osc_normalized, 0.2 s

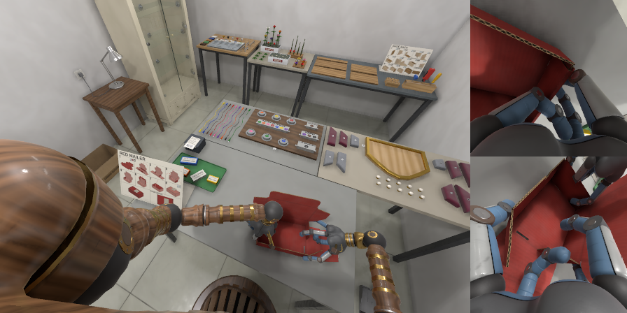R 493 -209 56, -11 82 -56, 99 13 0, 167, tips 0 -94 179, 45 0 179, 1 93 180, 25 0 114. L 448 30 34, 0 13 -99, -98 20 2, 49, tips 0 16 178, -32 -1 93, 4 -53 177, -28 0 179. Base. Camera 103 26 1030, 60 23 -76, 36 -93 0

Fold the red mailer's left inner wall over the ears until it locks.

[0.003, 0.000, -0.002, 0.000, 0.000, 0.000, -0.59, 0.000, -0.019, -0.001, 0.000, 0.000, 0.000, 0.000, -0.010, 0.001, 0.000, 0.000, 0.000, -0.003, -0.002, 0.075, -0.078, 0.007, -0.089, 0.51, 0.000, 0.000, 0.000, 0.000, 0.017, -0.007, 0.000, 0.000, 0.000, 0.000, 0.000, 0.000, 0.000, 0.000, 0.000]
